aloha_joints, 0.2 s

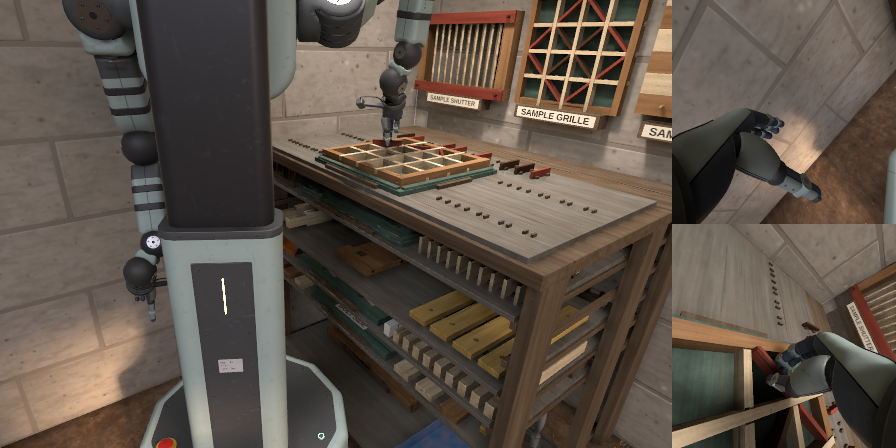R joints 141 41 -31 132 -18 38 -45, 364 -402 887, 2 -5 -100, 97 -24 3, 3, tips 14 31 105, 20 47 105, 7 46 105, -9 36 47. L joints 24 1 9 53 34 66 42, 155 257 490, 7 3 -100, -90 -42 -8, 81, tips 13 10 103, 18 -89 104, 3 -89 105, -11 -90 102. Torso joints 768. Base. Camera -823 -126 1150, 91 -10 -40, -10 -99 3
[0.422, 0.012, 0.153, 0.929, 0.596, 1.152, 0.740, 1.00, 0.013, 0.010, 0.103, 0.018, -0.089, 0.104, 0.003, -0.089, 0.105, -0.011, -0.090, 0.102, 2.454, 0.721, -0.540, 2.305, -0.313, 0.665, -0.791, 0.03, 0.014, 0.031, 0.105, 0.020, 0.047, 0.105, 0.007, 0.046, 0.105, -0.009, 0.036, 0.047, 0.768, 0.000, 0.000, 0.000]

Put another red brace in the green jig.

[0.423, 0.012, 0.155, 0.932, 0.598, 1.153, 0.740, 1.00, 0.013, 0.010, 0.103, 0.018, -0.089, 0.104, 0.003, -0.089, 0.105, -0.011, -0.090, 0.102, 2.448, 0.763, -0.553, 2.289, -0.363, 0.652, -0.859, 0.00, 0.019, 0.068, 0.081, 0.016, 0.029, 0.096, 0.004, 0.027, 0.093, -0.009, 0.036, 0.048, 0.768, 0.000, 0.000, 0.000]
